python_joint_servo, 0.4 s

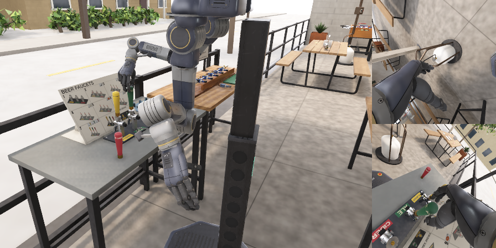R joints 35 49 -44 64 71 -98 -82, 518 -193 244, 0 1 -100, -7 100 1, 51, tips 14 14 125, 24 79 126, 6 79 125, -10 40 66, -22 39 59. L joints -4 3 94 114 -32 -99 -28, -28 462 213, -58 -43 -69, 5 -87 49, 96, tips 15 12 123, 21 -106 124, 4 -106 125, -13 -107 122, -28 -104 102. Torso joints 811. Base. Camera -182 1053 682, 27 -87 -42, -95 -30 3
right.servo_j([0.605, 0.857, -0.776, 1.121, 1.233, -1.715, -1.431])
right.gripper.move(0.051)
right.move_thumb(0.014, 0.014, 0.125)
right.move_index(0.024, 0.079, 0.126)
right.move_middle(0.006, 0.079, 0.125)
right.move_ring(-0.010, 0.040, 0.066)
right.move_little(-0.022, 0.039, 0.059)
left.servo_j([-0.064, 0.044, 1.648, 1.989, -0.566, -1.732, -0.497])
left.gripper.move(0.096)
left.move_thumb(0.015, 0.012, 0.123)
left.move_index(0.021, -0.106, 0.124)
left.move_middle(0.004, -0.106, 0.125)
left.move_ring(-0.013, -0.107, 0.122)
left.move_little(-0.028, -0.104, 0.102)
torso.move(0.811)
base.move(0.000, 0.000, 0.000)

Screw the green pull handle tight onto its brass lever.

right.servo_j([0.605, 0.857, -0.776, 1.122, 1.233, -1.716, -1.429])
right.gripper.move(0.026)
right.move_thumb(0.015, 0.026, 0.124)
right.move_index(0.024, 0.065, 0.126)
right.move_middle(0.006, 0.066, 0.125)
right.move_little(-0.022, 0.040, 0.059)
left.servo_j([-0.063, 0.043, 1.648, 1.989, -0.565, -1.732, -0.497])
